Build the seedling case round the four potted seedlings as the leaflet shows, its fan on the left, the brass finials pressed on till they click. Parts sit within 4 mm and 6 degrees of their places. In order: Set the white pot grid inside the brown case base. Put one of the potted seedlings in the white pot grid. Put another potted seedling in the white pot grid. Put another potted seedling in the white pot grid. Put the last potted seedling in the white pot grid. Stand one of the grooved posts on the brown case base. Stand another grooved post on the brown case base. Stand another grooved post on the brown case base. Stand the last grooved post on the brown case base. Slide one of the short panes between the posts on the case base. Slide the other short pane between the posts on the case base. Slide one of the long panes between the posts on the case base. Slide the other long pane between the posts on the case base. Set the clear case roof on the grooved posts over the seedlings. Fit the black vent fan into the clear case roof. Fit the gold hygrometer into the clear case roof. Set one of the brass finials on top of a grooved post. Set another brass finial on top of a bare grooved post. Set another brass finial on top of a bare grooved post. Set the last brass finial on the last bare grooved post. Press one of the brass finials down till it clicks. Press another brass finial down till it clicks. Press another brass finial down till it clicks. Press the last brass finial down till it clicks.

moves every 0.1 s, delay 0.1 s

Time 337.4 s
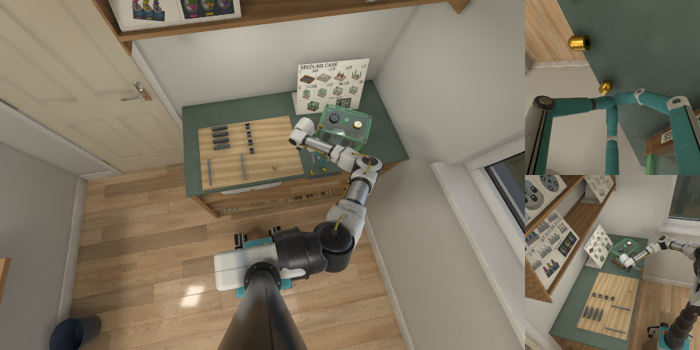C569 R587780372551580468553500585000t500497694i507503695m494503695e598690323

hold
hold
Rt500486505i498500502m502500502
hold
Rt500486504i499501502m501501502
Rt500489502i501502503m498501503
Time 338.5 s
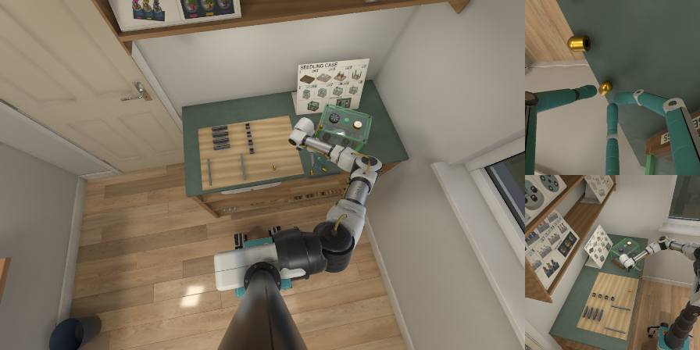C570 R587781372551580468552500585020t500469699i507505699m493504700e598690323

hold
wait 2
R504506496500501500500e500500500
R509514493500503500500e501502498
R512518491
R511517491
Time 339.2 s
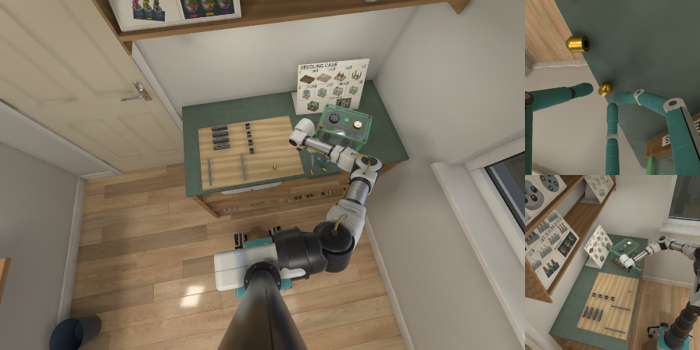C570 R588783372551580468553500585023t500464699i507505699m493504700e599690323

R507511494
hold
R501501498
hold
hold
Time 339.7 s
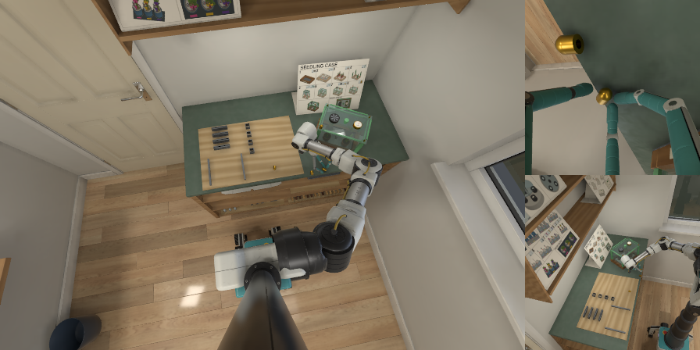C570 R591787370550580467555500584023t500464699i507505699m493504700e599691322

hold
Rt500505502i488493495m512493495
Rt500515497
Rt500515497i488493494m512493494
Rt500515496i487495494m513495494
Rt500514496
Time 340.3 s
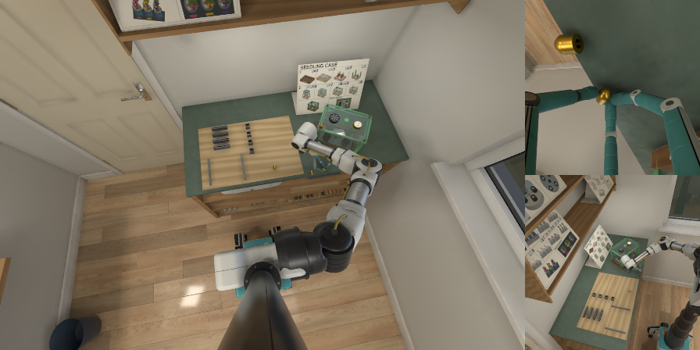C570 R591788370550580467555500584010t500474698i504501698m496500698e599692322

Rt500514496m513495494
hold
Ri488493494
hold
hold
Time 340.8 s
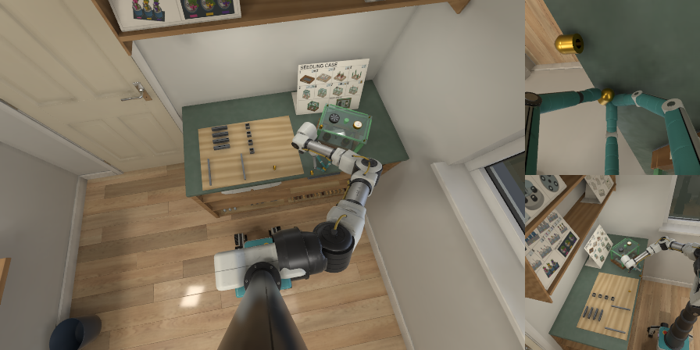C570 R591787370550580467555500584008t500478697i504503698m496501698e599691322

R498491507
R495482515
R490469523501500499500i488493494
R488458523503501499500
R498450518508502499500
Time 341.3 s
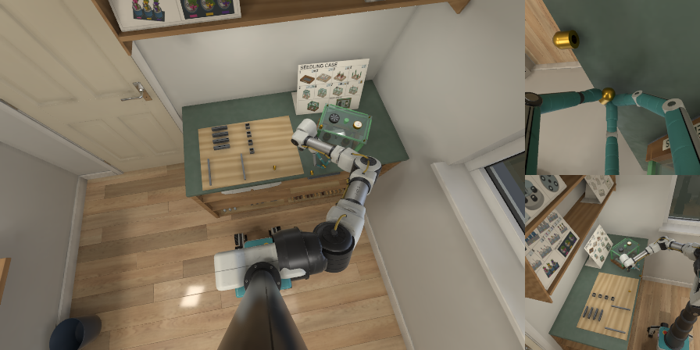C570 R590782375550580467555500584008t500479697i504503698m496501698e597689325

R512446510513504499500
R525449503519506499500e543470478
R530454499522507500500e548471469
R532457497523508501500
R532459496523508502500
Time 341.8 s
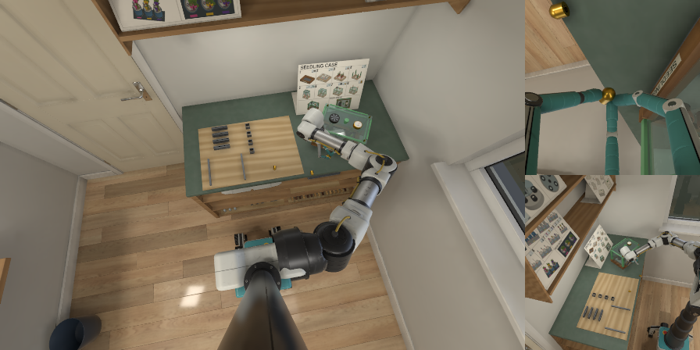C570 R595764379550584480559484579008t500479697i504503698m496501698e608681319

R532460495523508502500
R531461495524508503500
R531461496524509504500
R532461497523509505500
R532461498523509506500
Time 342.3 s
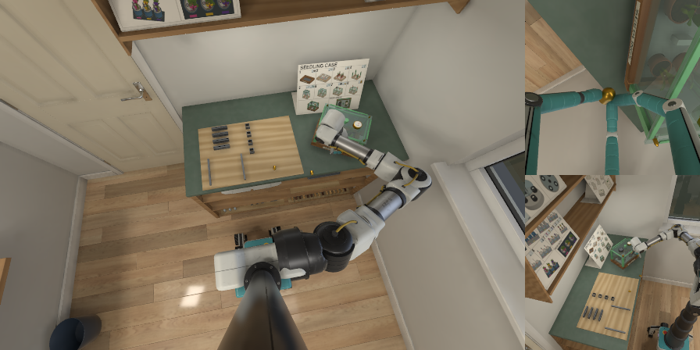C569 R609748380545589506569461561008t500479697i504503698m496501698e628668299

R533462500522508507500
R534464503522508507500
R534465506522508508500
R534467510522509509500
R535469513522508510500
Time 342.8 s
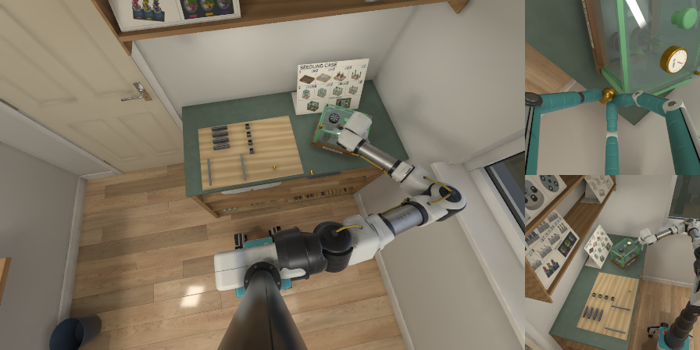C569 R620735383538589526579454541008t500479697i504503698m496501698e636660284

R535473517522508511500
R534476521522508512500
R533481526521507512500
R531485530521507513500
R529490533520506514500
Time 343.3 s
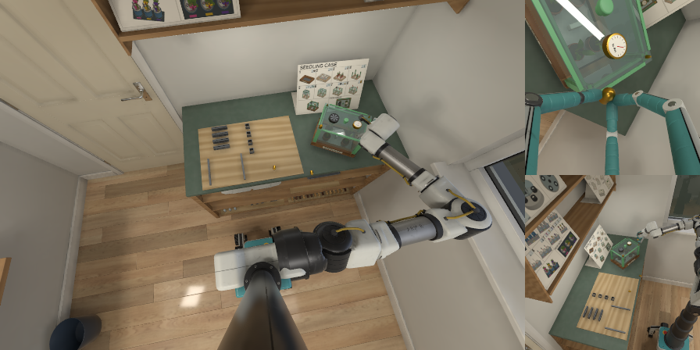C569 R634725393529583548589458518008t500479697i504503698m496501698e639652271

R527494535520506515500
R524498537520506515500
R522502539519506516500
R520505540519505516500
R518507540517504515500
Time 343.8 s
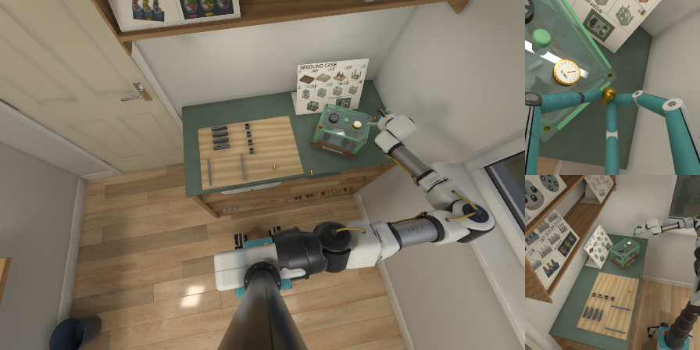C569 R644723409518572567597475500008t500479697i504503698m496501698e639652270

R514509536514503513500
R511510531511503510500
R507519524509502508500
R505529518507502506500
R503535510505501504500
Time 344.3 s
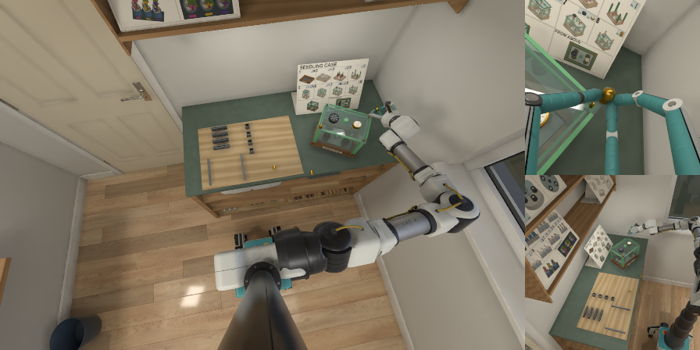C569 R650728425509561579600495492008t500479697i504504698m496501698e637659279

R500534504
R499524500
hold
hold
hold
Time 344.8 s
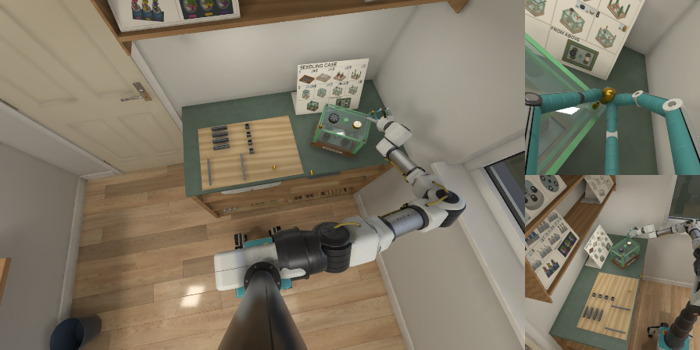C569 R650738427508558581600498492008t500479697i504504698m496501698e635663282

hold
R498499498
hold
R497500497
R496501496
R495502495
R496501495
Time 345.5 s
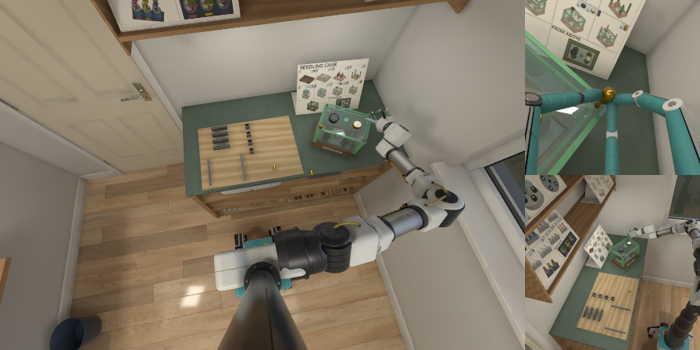C569 R650739427508558581600498492008t500479697i504504698m496501698e635664282

R497501496
R498502497
R498504497
R498506498
R498506498
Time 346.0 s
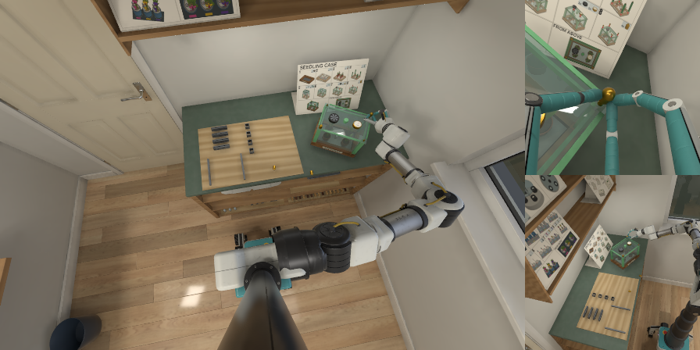C569 R649741426508558581600498491008t500479697i504504698m496501698e635664282

R498505498
R499505498
hold
Ri488492494
hold
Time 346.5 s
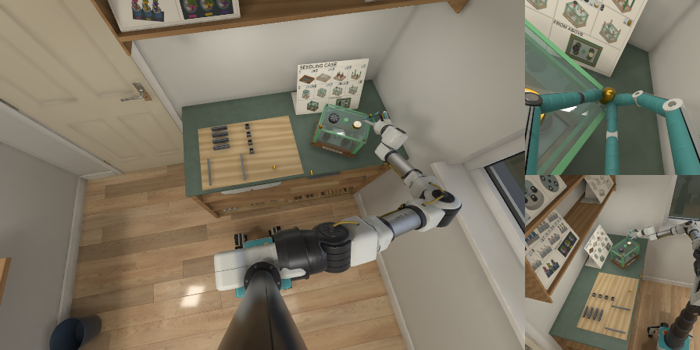C569 R649743427508558581600498491008t500479697i504504698m496501698e635666282

hold
Rt500498498i503501502m496503502
Rt500495498
Rt500494499
Rt500489501i502500501
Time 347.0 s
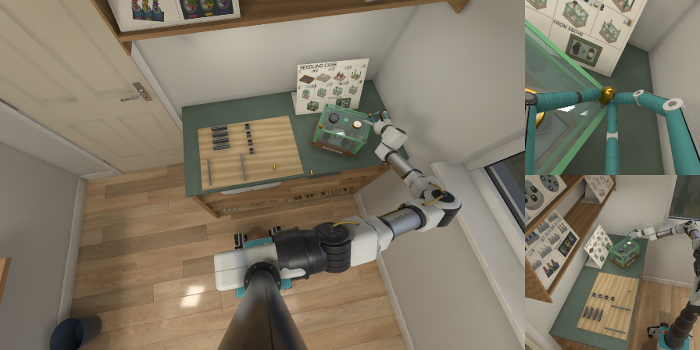C569 R649743427508558581600498491014t500476695i507505699m494504699e635666282

R498499497t500494502i501500500m497502501
Rt500498501m496502501
Rt500502501m495502502
hold
Rm495500502
